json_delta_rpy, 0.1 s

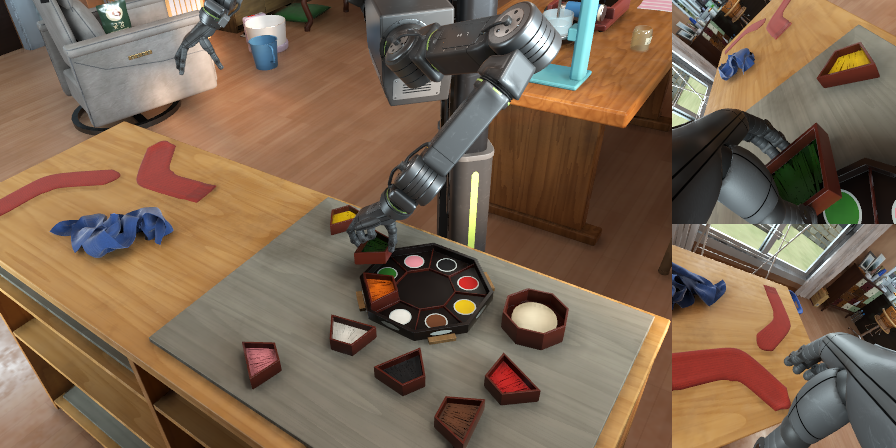R 565 -59 1135, 0 0 -100, 100 0 0, 81, tips 13 -10 103, 18 89 104, 3 90 105, -11 90 102, -24 88 86. L 210 504 946, 1 0 -100, -86 51 0, 52, tips 13 -6 104, 20 -71 105, 5 -71 105, -9 -35 47, -19 -35 42. Base. Camera 312 1418 1681, -3 -80 -59, -99 10 -9

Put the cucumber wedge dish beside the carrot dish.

{"right": {"position": {"x": 0.4, "y": 0.0, "z": -0.3}}, "left": {"position": {"x": -3.1, "y": 0.9, "z": -1.3}, "rotation": {"roll": -0.1, "pitch": 0.0, "yaw": -1.6}, "grip": 0.46}}
